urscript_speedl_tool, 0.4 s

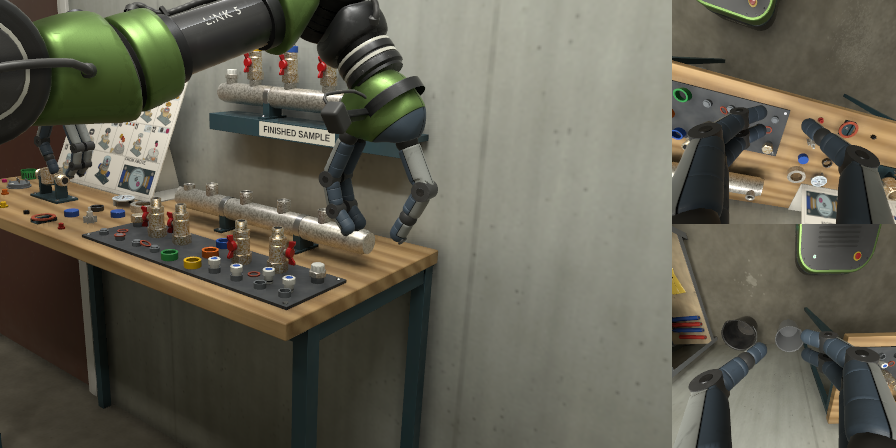R 47 178 632, 0 100 1, -84 -1 55, 37, tips 0 -28 146, 12 27 147, -12 27 147. L -485 233 1134, 0 100 0, -89 0 45, 38, tips 0 28 146, 12 -27 147, -12 -27 147. Base. Camera 375, 1 28 96, 100 -3 0

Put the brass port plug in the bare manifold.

speedl(in_tool([-0.010, 0.000, 0.004, 0.00, 0.01, 0.00]), a=5) # right
rq_move(180) # right
set_thumb([0.000, 0.000, 0.000]) # right
set_index([0.000, 0.000, 0.000]) # right
set_middle([0.000, 0.000, 0.000]) # right
speedl(in_tool([-0.010, -0.001, 0.005, 0.00, 0.01, 0.00]), a=5) # left
rq_move(178) # left
set_thumb([0.000, 0.000, 0.000]) # left
set_index([0.000, 0.000, 0.000]) # left
set_middle([0.000, 0.000, 0.000]) # left
set_base([0.227, 0.004, 0.006])
